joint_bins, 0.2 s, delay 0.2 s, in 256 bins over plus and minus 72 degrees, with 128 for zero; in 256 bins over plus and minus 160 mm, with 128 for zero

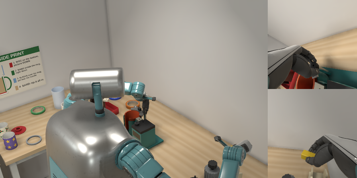R joints 25 61 -9 115 61 -52 55, 538 -302 242, 29 59 -75, 95 -25 17, 19, tips 15 29 124, 21 62 125, 4 62 125. L joints 82 54 -81 110 44 -95 95, 526 315 162, 0 1 -100, -74 -67 0, 23, tips 15 -27 125, 24 -63 126, 7 -66 125. Torso joints 324. Base. Camera -453 -963 1172, 51 72 -47, 80 -60 -5

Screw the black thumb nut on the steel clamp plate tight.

128 128 128 128 128 128 128 10 128 128 128 128 128 128 128 128 128 132 136 123 122 151 157 79 13 129 126 127 128 129 128 129 130 127 128 128 128 128
